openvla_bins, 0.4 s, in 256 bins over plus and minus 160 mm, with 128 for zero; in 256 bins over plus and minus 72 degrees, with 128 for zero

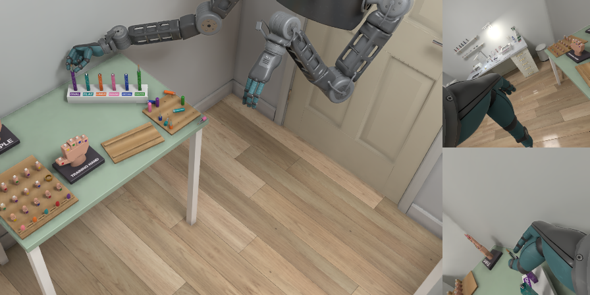R -563 -300 2048, -38 87 -32, -92 -33 18, 8, tips 16 32 124, 16 63 125, 6 45 63, -10 44 55. L 108 -177 1692, -7 65 76, 51 -63 58, 96, tips 15 12 123, 21 -106 124, 4 -106 125, -13 -107 122. Base. Camera 2301, 7 -65 -76

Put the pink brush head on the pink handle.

131 99 94 128 128 128 26 127 127 128 127 129 128 128 127 134 128 126 134 128 128 128 128 128 128 255 128 128 128 128 128 128 128 128 128 128 128 128 128 128 128
